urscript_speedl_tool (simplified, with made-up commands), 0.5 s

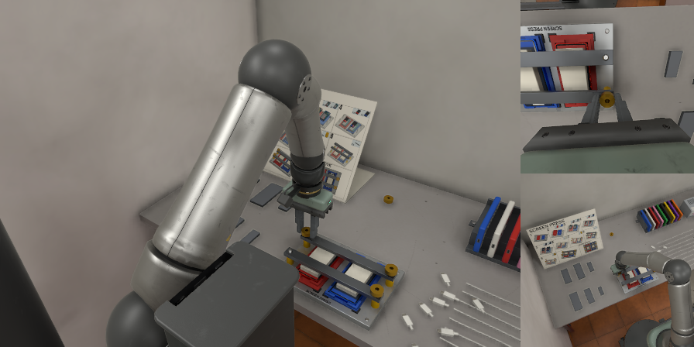R 79 691 794, 0 100 0, -82 0 57, 27. Camera 757, -3 55 84, 100 5 0

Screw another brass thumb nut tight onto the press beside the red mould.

speedl(in_tool([0.000, 0.000, 0.000, 0.01, 0.01, 2.15]), a=5)
rq_move(207)
